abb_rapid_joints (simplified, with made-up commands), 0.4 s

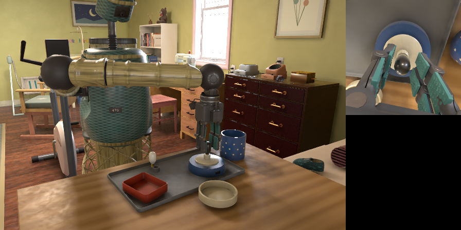R joints 103 -3 86 81 103 88 -112, 665 318 95, 0 0 -100, -26 96 0, 37. Torso joints 458. Camera 1493 42 443, -95 18 -27, 18 98 0
MoveAbsJ [102.9,-3.5,86.0,80.7,103.4,87.8,-111.8], v10, fine, tool0;
g_MoveTo 37.1;
Set_torso [458.4];

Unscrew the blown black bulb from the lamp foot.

MoveAbsJ [105.7,-3.7,82.7,80.7,106.6,84.9,-63.9], v40, fine, tool0;
g_MoveTo 36.7;
